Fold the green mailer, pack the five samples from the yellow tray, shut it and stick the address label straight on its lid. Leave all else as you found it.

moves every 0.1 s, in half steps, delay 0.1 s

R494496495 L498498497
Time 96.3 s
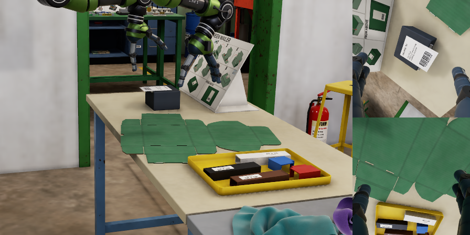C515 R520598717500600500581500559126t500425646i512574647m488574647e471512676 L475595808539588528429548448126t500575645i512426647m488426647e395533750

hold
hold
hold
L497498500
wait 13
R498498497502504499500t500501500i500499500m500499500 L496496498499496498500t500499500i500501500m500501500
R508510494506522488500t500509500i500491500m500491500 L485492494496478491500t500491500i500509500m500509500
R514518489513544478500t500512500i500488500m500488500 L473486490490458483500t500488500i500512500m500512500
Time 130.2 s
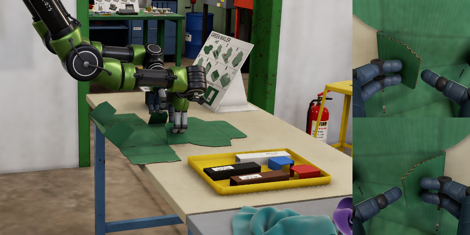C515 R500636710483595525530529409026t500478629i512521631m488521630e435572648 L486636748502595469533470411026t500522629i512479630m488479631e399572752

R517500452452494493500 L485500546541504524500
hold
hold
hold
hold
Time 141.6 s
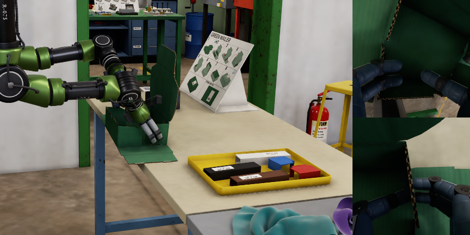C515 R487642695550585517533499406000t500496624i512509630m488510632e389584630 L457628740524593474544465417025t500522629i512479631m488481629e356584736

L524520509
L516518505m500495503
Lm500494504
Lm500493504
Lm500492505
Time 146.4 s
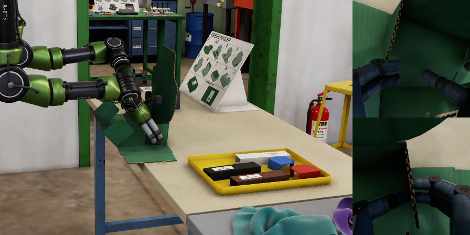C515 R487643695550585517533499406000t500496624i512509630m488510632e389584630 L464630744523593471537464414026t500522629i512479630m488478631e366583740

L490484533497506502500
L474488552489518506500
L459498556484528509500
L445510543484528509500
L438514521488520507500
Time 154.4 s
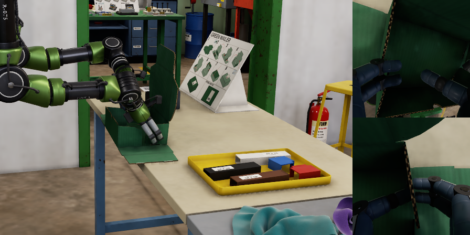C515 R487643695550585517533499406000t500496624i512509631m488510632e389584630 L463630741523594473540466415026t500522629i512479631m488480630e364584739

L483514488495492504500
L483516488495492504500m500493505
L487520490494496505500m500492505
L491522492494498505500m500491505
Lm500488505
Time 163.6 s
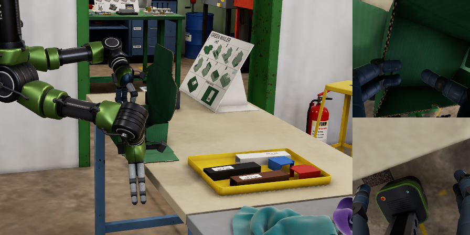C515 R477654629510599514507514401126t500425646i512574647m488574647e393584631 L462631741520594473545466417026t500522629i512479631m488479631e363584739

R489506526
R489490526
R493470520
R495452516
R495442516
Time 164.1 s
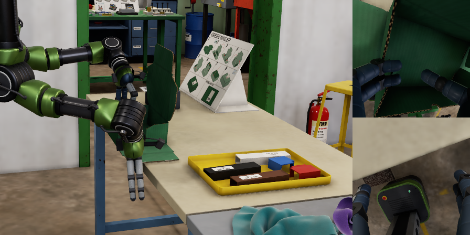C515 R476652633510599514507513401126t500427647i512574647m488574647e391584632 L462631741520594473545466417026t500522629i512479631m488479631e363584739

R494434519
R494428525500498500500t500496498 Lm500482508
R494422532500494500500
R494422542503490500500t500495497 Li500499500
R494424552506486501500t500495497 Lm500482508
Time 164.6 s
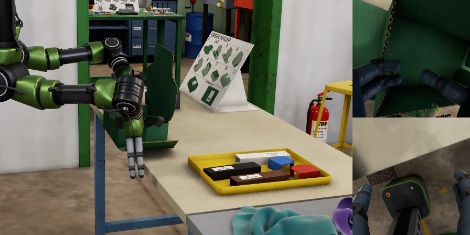C515 R475637637510598514508514401126t500427647i512574647m488574647e388584633 L462631741520594472545466417026t500522629i512478631m488480631e363584739

R496438551507486502500
R498462534506490501500t500496498 Lm500481508
hold
Lm500481507
R498498501t500499500
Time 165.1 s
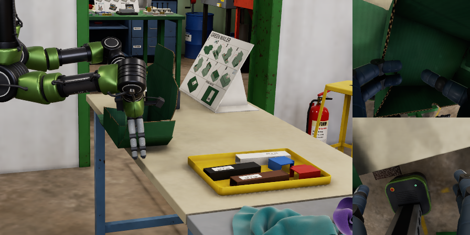C515 R474627645508598519516517403126t500423644i512574647m488574647e388584632 L462631741520594472545466417025t500522629i512479630m488480631e363584739

R498498501 Li500498502
R499490516503498500500t500510501i500493500m500492500 Lm500480507
R500472547507490500500t500514501i500488500m500488500
R500458577513484498500t500513500m500490499
R497456597516480495500t500511499i500491499m500490499 Lm500480506
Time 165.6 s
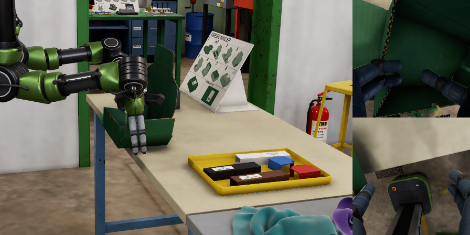C515 R475623651507597523520521404109t500437646i512563647m488563647e389584632 L462631741520594472545466417026t500522629i512479630m488480631e363584739

R497466607520480493500t500511499i500490499m500489499
R504478612522482489500t500512500i500490500m500488500
R510490607521486484500t500513498i500489500m500488500 Lm500479506
R517500592520490483500t500513492i500488497m500487495 Li500498502
R519508576520492483500t500513487i500489494m500488491
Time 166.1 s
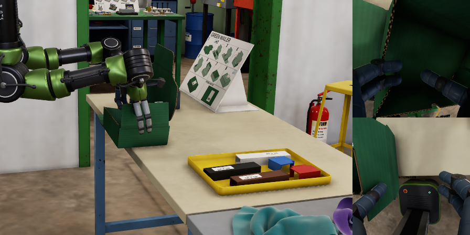C515 R476619672511593536533531411076t500455644i512549647m488547646e390584631 L462631741520594472545466417026t500522629i512479630m488479631e362584739

R521512564519492486500t500505494i500487487m500488487
R523514558518492487500t500504493i500495493m500496493
R523516555516492488500i500496493m500497494
R522518549515494486500t500501499i500500501m500499500
R517520542512496489500t500505499i500496499m500496499 Li500497502
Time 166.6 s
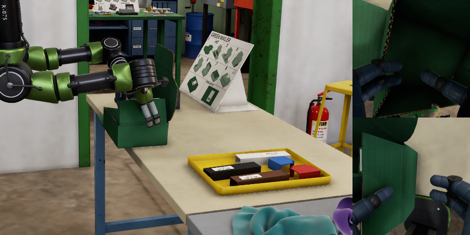C515 R481622687518585550543539419051t500466632i512535635m488533633e394584632 L462631740520594472545466417026t500522629i512480630m488479630e362584738

R514520535507498490500t500508497i500493498m500493498
R512522529503500490500i500494498m500494498
R505522524501502492500t500494500i500501497m500503499 Li500497503
R499522518497504492500t500489502i500504498m500505500
R494524515490506490500t500488503
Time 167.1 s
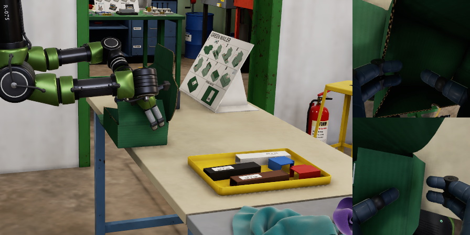C515 R484626692523581553546539420040t500473628i512530633m488530632e395584632 L462631740520594472545466417026t500522629i512479631m488479631e362584738

R484530512483510488500t500488504
R478532511478514484500
R480534513476516481500t500492502 Lm500480507
R486534515476516478500 Li500496502
R492534516478516477500t500499501
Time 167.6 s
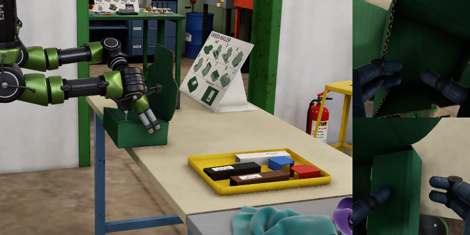C515 R481632695538584538542521412057t500459631i512533632m488533632e386584629 L462631741521594472545466417026t500522629i512479631m488479630e362584738

R495532516479514478500t500502501
R498530514480514480500t500503501
R500528513484512482500t500504500
R501524512488510484500t500505500
R501518512493508488500 Li500498501
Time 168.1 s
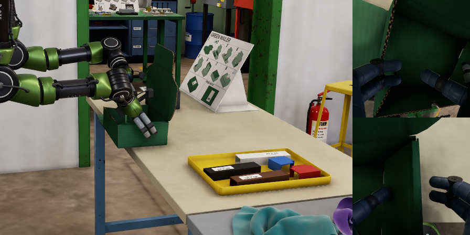C515 R481638697552582524535505407054t500462632i512533632m488533632e383584627 L462631741520594472545466417027t500522629i512478631m488479630e362584739

R502514509496506488500t500504499
R501510504t500503499
R500506503498502494500t500503499 Li500499501
hold
hold
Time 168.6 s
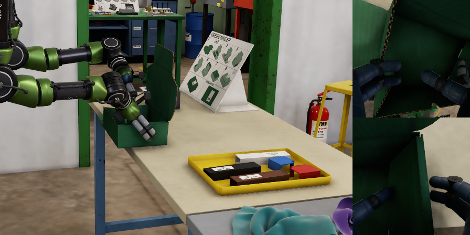C515 R481640699559579520532500405050t500467631i512533632m488533632e382583625 L461631741520594472545466417026t500522629i512478631m488479630e363584739

hold
R502508503497502502500t500499500i500495499m500495499
R505512504495502506500 Li500499501
R506514501492502509500
R505512496492502509500i500494499m500494499
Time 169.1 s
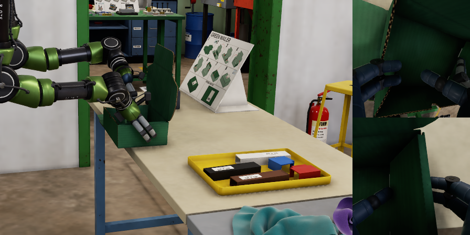C515 R482641699556581517531499405046t500466631i512529631m488529631e384584626 L461631741520594472545466417026t500522629i512479631m488479630e363584739

R504510495492504509500 Li500499501
R505508494492504506500i500495500m500495500
R502508493i500495500m500495500 Lm500479508
R504506492494502499500i500495500m500495500
R504504492i500495500m500495500
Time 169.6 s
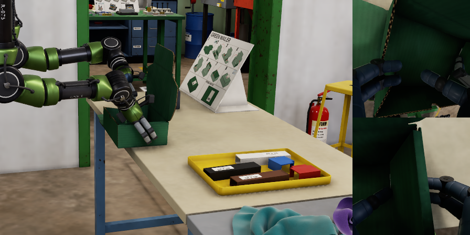C515 R482643697553584512529495404040t500465631i512522631m488522631e386584628 L461631741520594472545466417026t500522629i512479631m488479630e363584739

R502502493i500495500m500495500
R502500493501500502500i500495500m500495500
R502500493504498502500i500495500m500495500
R502498493508494504500i500495500m500495500
R501498494514490505500i500495500m500495500 Li500499502
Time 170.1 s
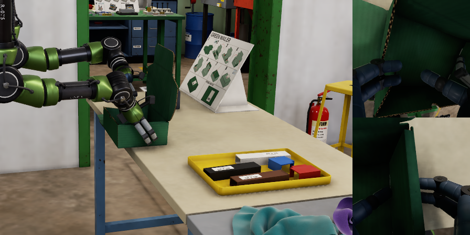C515 R483643696553584513529496404034t500464631i512515631m488515631e386584628 L461631741520594472545466417026t500522629i512479631m488479630e363584739

R501498494519486506500i500495500m500495500
R501498494523484508500i500495500m500495500
R499498496526482508500t500506498i500498498m500498498
R499498496527482510500t500515495i500495496m500495496
R500498497527482510500t500521491i500491493m500491493
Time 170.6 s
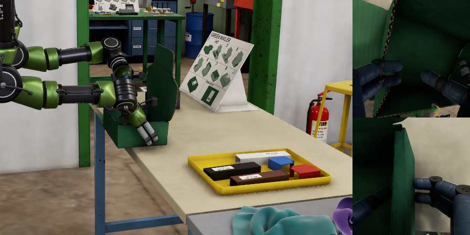C515 R483643695545583534541515410024t500469630i512510629m488509629e386584629 L461631741520594472545466417026t500522629i512480631m488479630e363584739

R500498497526482508500t500518492i500490494m500490494
R500498500519488506500t500513493i500486494m500486494 Li500497501
R498498501t500508497i500487495m500487495
Ri500487495m500487495
hold
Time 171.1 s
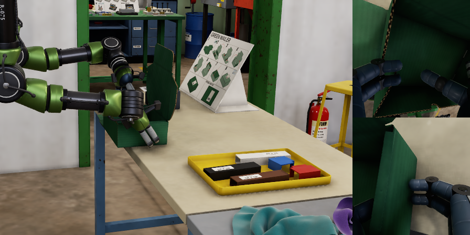C515 R483643694539579547547527416009t500479627i512504629m488505629e389584631 L461631740520594472545466417026t500522629i512479631m488479630e363584739

Ri500488493m500488493 Lm500479509
R496498505499500498500t500509495i500489493m500489493
R496502505492504493500t500507497i500491495m500491495
R497504502486510488500t500505498i500492496
R497504502482514483500t500504499i500493496m500493496
R497504502481516482500t500503499
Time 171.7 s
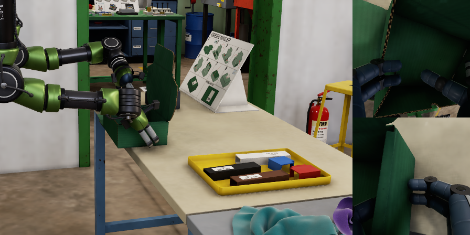C515 R483643694546580540544519412008t500479627i512503629m488503629e386584629 L461631741520594472545466417026t500522629i512479631m488479631e363584739

R497506502481516482500t500502499i500494496m500495497
R497506502482516483500i500495496
R498506504485516484500t500504499i500493496m500494498
R498508504485516484500t500504500i500494497
R498508504485514486500m500495499
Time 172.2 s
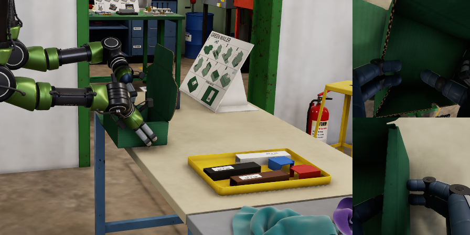C515 R484644693558577525535504406006t500479627i512502628m488502628e382583627 L461631741520594472545466417026t500522629i512479631m488479631e363584739

R498508504483514490500t500503500i500495498
R498510504482516493500
R499510506482518493500t500505499i500495498m500495499
R498512507481520492500t500507497i500496499m500496499 Li500499500
R500514507480520490500
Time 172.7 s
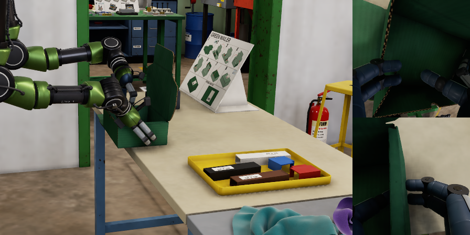C515 R484643692563576513527494404005t500478629i512500629m488500629e381583625 L461631740520594472545466417026t500522629i512478631m488479631e363584739

R500514507482518489500t500508497m500495498
Lm500479508
Ri500495497m500495497
hold
Li500499501
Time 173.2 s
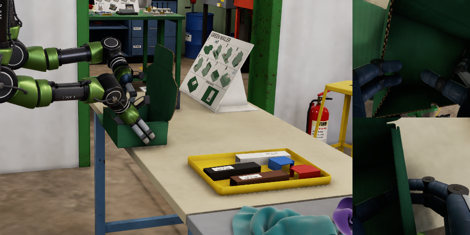C515 R483643693564577503521486403005t500480628i512501630m488501631e383583625 L461631740520594472545466417026t500522629i512479630m488479631e363584739

R504516502497504490500
hold
R502516499498502491500 Lm500478508
R502514496496504491500
R502514496493506490500
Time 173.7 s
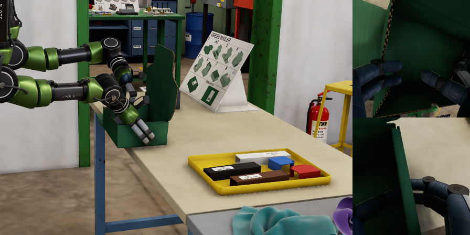C515 R483643693566575499518483403004t500480628i512501630m488501630e383583624 L461631741520594472545466417026t500522629i512479630m488479631e363584739

R502516496491506492500
Li500498502
R502514496496502495500
hold
hold
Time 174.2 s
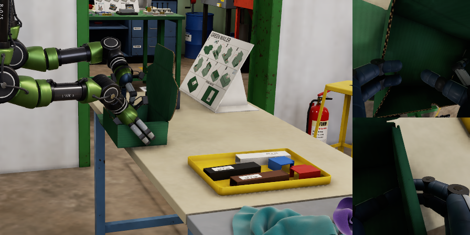C515 R483643693568573495514480403004t500480627i512501630m488501630e383583624 L461631741520594472545466417026t500522629i512479631m488479631e363584739

hold
R502504496507492502500 L493520498
R501494494515484506500 L493518498m500478507
R502492493523478508500 L493514498m500478507
R504494495528474507500 L494512495
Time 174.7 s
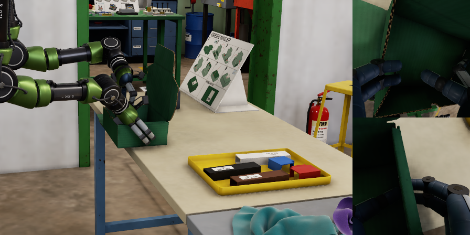C515 R483643693566575503520486403005t500480628i512502631m488502631e382583624 L461630741520594472545466418027t500522629i512479631m488477632e362584739

R502496496532472506500
R502500499532472506500t500507497i500492495m500492495 Lm500483505
R502504499524480502500 L492516496m500485505
R500508500 Lm500487505
R500512500500500497500 Lm500489504
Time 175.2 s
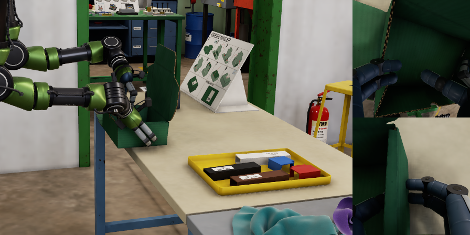C515 R483643693560576526536504407005t500479629i512500630m488500630e380583626 L462630740520594472545466417029t500522629i512478631m488473633e363584739

R498514501492508496500 Li500499500m500490504
R498518501488512497500i500494497m500494497 Lm500491504
R498518501485514496500 Lm500492504
R498518501482514496500 Li500499500m500492504
R498516501481516494500 Lm500493504
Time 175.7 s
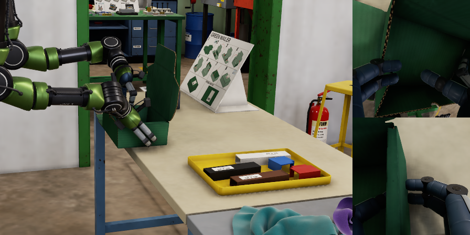C515 R484643692563576518530498405004t500478629i512499630m488499630e380583625 L461630740520594472544465417028t500522629i512479631m488475633e363584739

R498516501480518493500
R500516503478520491500 Lm500493503
R500516503479522488500 Li500500501m500493503
R500516503480520487500 Lm500493503
R501518502483518488500 Lm500493503
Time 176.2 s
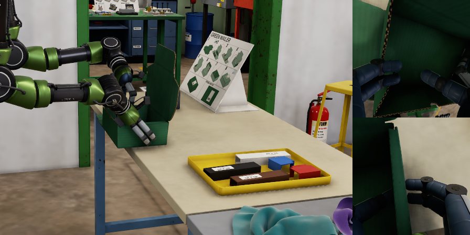C515 R483643692564577505522487403004t500479629i512500631m488500631e382583624 L461630740520594472544465417026t500522629i512480630m488477632e362584738

Lm500493503
Li500498501m500493503
hold
Li500497501m500493502
R502514499499500496500t500505498
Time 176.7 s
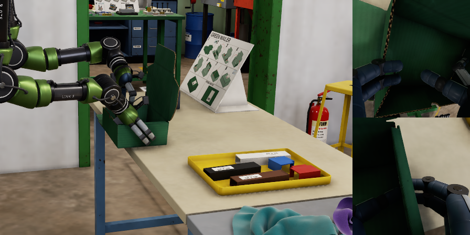C515 R483643693567574498517482403004t500481627i512501631m488501631e383583624 L461630741521594471544465418026t500522629i512480630m488478632e362584739

R500508497502498499500t500504499i500494497m500494497
R499502498505494504500t500503500i500495497m500495497 L496510498i500497502m500493502
R500500500512488509500t500502500i500496498 L497508500i500497502
R500498500517482512500m500496498 L497506500
R500498500524478515500 L496502498i500496502
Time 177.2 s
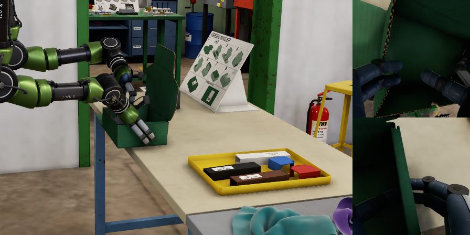C515 R483643693564577503520486403005t500480628i512502631m488502631e382583624 L461630741520594471545465418026t500522629i512480630m488478631e362584738

R500498500528476514500i500496498 L496500498m500495502
R500498500530476513500 L496500498
R500496500526478511500t500502500i500498499m500497498 L497498500m500497502
R498496501518484507500 Li500499501m500498501
R497498500508492504500 L497498500i500500501m500500501
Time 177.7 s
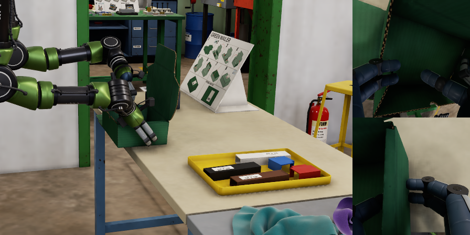C515 R483643693553580527537507407006t500478630i512501631m488501631e382584627 L461630740520594471545465418029t500522629i512476632m488475632e362584738

Rt500503498 Li500502499m500501500
Lm500502500
hold
Li500501499m500502499
Ri500499500m500498499 Lm500502499
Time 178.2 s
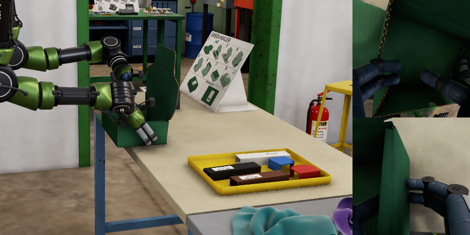C515 R483643693551580530539510408007t500478629i512501631m488501631e383584628 L461629740520593470545464418028t500522629i512478631m488477632e362584738

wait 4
L497502500
R499498498
hold
hold
R499500498502500496500t500506497m500497498
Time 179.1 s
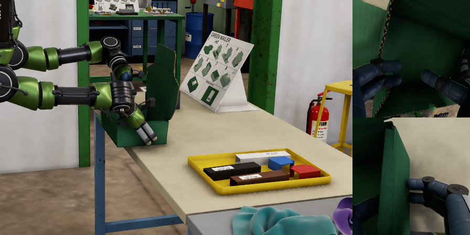C515 R483643693551580530539510408007t500478629i512501631m488501632e383584628 L461630740520593470545464418026t500522629i512478630m488480630e362584738

R497502500502500493500t500508496i500497499m500496498
R496506498502502489500
R496506498498504487500
R496508498493508488500 Lm500498501
R499508498492510489500m500496497
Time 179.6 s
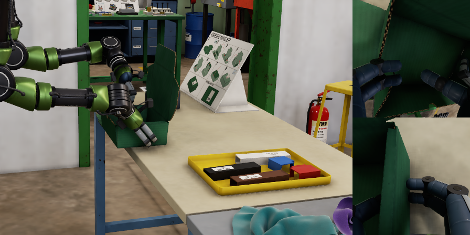C515 R483643693557577529538507408006t500479629i512501631m488501631e380583626 L461630740520593470545464418026t500522629i512478630m488480630e362584738

R499510498490510493500t500508495i500496498m500495497 L499500498
R499510498489510496500t500509495
R498510497486512495500i500495498 Lm500497501
R498510497486514495500
R498512497484514495500
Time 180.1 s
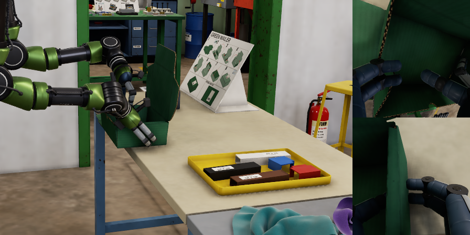C515 R483644693563576519531498405004t500479628i512500631m488500630e380583625 L461630740520593470545464418026t500522629i512478630m488480630e362584738

R499512498482516493500
R500512497481518492500
R502512499481520492500t500509497i500494495m500495496 Lm500496502
R502514499486516491500
hold
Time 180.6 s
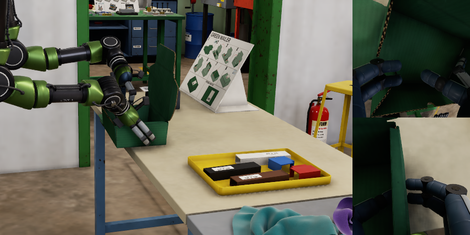C515 R483643692564576509525490404005t500478628i512500631m488499630e381583624 L461629740520593471544464418026t500522629i512478630m488480630e362584738

Lm500495502
Lm500495503
hold
Lm500495503
R504518495
R505522494 Lm500495503
R506526491 Lm500494503
R506528491491510492500
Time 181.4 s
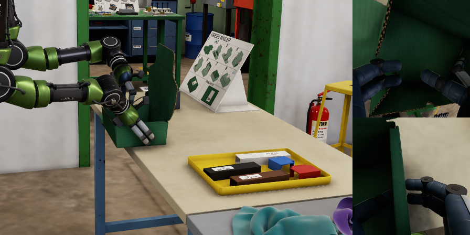C515 R483643693564576506523489403004t500478628i512499630m488499630e381583624 L461629740520593471545464418026t500522629i512478630m488480630e362584738

R506530491
R506532491492510489500
R506532491490510487500
R506534491
hold
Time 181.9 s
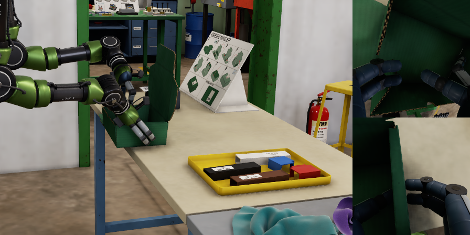C515 R483643692564577505522488403005t500478628i512499630m488499630e382583624 L461629740520593471544464418026t500522629i512478630m488480630e362584738

Lm500493503
hold
hold
Rt500514494i500492495m500492495
R506532491t500518491i500489492m500489493
R506530491t500518490m500489492
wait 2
R506530491490510487500 Lm500493503
R506530491488510487500
R506528491486510485500
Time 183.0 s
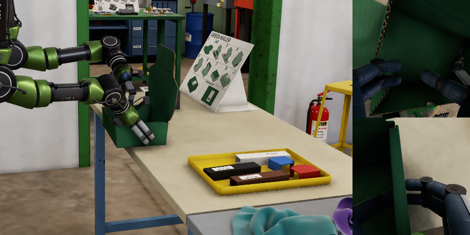C515 R483643692564577505523487403003t500478628i512499630m488498629e382583624 L461629740520593471544464418026t500522629i512478630m488479631e362584738

R506528491484510485500
R506528491484510485500
R506528491484510485500
R506528491484510485500
hold
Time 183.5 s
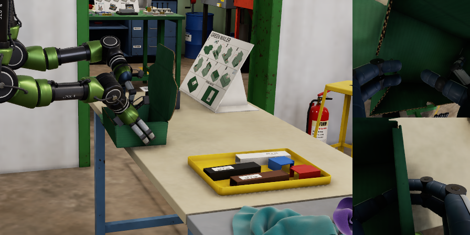C515 R483643693565576500522481404003t500479627i512499630m488498629e383583625 L461629740520593471544464418026t500522629i512478630m488479631e362584738

R506528491489508486500
R506526488 Lm500494502
hold
Lm500496501
R503520490t500514494m500489493 Lm500498501
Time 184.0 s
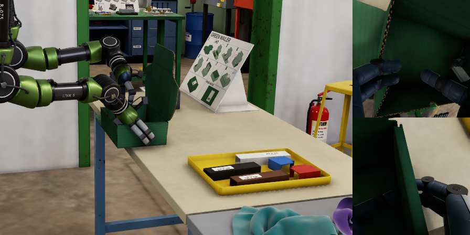C515 R483644692569572495517476404003t500481625i512500630m488500629e383583624 L460629741520593470545464418028t500522629i512478630m488475632e362584738

R499512496498500501500 L500502503
R497502500500500503500t500513496i500489493m500490494 L497502510m500500501
R497500502 L497502512m500501500
Rt500512496i500489493 L495500514m500501500
L494496512m500501500
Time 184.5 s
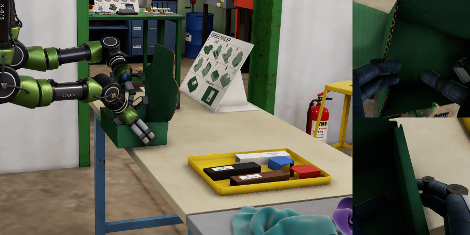C515 R483643693568573494517477404003t500481626i512501631m488500630e383583624 L460630742520593470545464418028t500522629i512478630m488476632e362584738

L494494512
L494490509m500502499
L496486508m500502499
L493480510503500500500
L489474516507500500500
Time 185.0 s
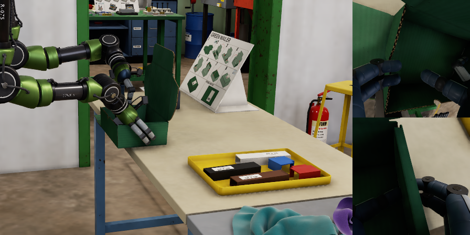C515 R483643693568573495517476404003t500481627i512501631m488501631e383583624 L459627745520593471545464418027t500522629i512478630m488478631e362584739

L483466528514500499500
L478462537517498500500
L481470532514498499500
hold
hold
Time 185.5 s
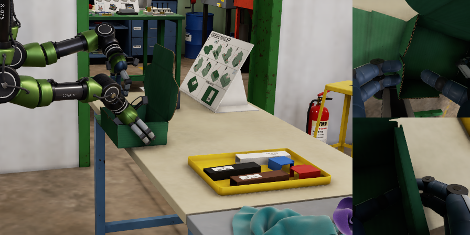C515 R483643693568573495517476404003t500481627i512501631m488501631e383583624 L456621751521596480545472415027t500522629i512478630m488478631e360584738

hold
hold
L476504528503500500500t500509500i500492500m500492500
R497500500 L451508559506498501500t500517508i500483508m500484508
L433512580508496501500t500523516i500481515m500481515
L429512585508494501500t500524514i500479513m500479513
